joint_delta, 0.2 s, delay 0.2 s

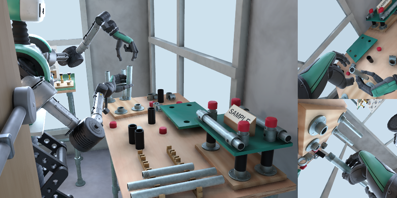R joints 44 14 -71 106 -21 -30 -29, 483 192 182, 97 22 -1, -22 97 -1, 17, tips 15 30 124, 22 62 125, 4 62 126, -13 64 122, -27 59 109. L joints 71 51 -35 116 67 -99 33, 477 190 319, 0 1 -100, -96 27 0, 44, tips 15 -17 124, 24 -76 125, 7 -76 125, -10 -40 66, -21 -39 60. Torso joints 293. Base. Camera 183 -1182 566, 27 91 -32, 96 -29 -3

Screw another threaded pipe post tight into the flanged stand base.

R473498506495430526495485t498526490i499486495m501492497r500496499l501498500 L489505500504497509499499t500500500m500500500r500500500l500500500 B500500500
